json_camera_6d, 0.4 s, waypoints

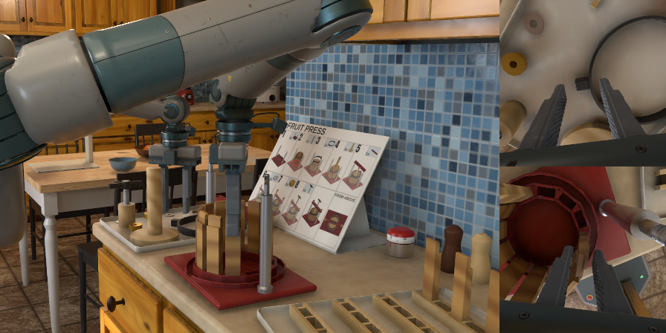R -31 115 1119, -1 98 17, -4 17 -98, 27. L -195 109 1555, -1 98 18, 97 5 -23, 46. Base. Camera 443, 1 -98 -18
{"right": {"position": [-0.031, 0.115, 1.119], "rotation": [0.999, 0.018, -0.038, -0.040, 0.174, -0.984], "gripper": 0.027}, "left": {"position": [-0.195, 0.109, 1.555], "rotation": [0.240, -0.174, 0.955, 0.971, 0.052, -0.234], "gripper": 0.046}, "base": [0.000, 0.000, 0.000]}

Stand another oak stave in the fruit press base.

{"right": {"position": [-0.030, 0.106, 1.118], "rotation": [0.999, 0.018, -0.037, -0.040, 0.180, -0.983], "gripper": 0.046}, "left": {"position": [-0.195, 0.109, 1.555], "rotation": [0.240, -0.175, 0.955, 0.971, 0.052, -0.234], "gripper": 0.046}, "base": [0.000, 0.000, 0.000]}
